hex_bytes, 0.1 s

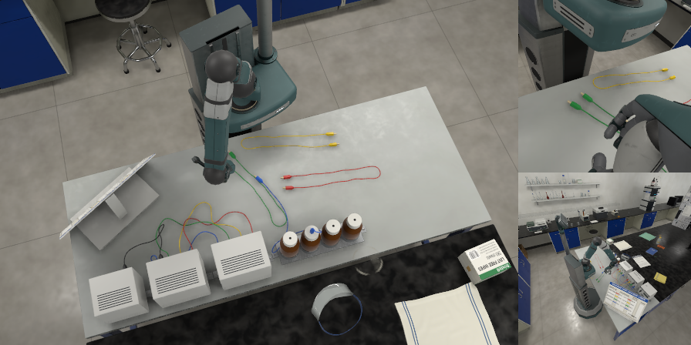R -203 1804 795, -41 91 -1, 68 31 67, 14, tips 17 27 106, 17 67 108, 6 43 74. Base. Camera 1943, -3 91 41, 100 3 0

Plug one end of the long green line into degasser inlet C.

86C90084E7898767D2DAC800800800800800800800800800800800800
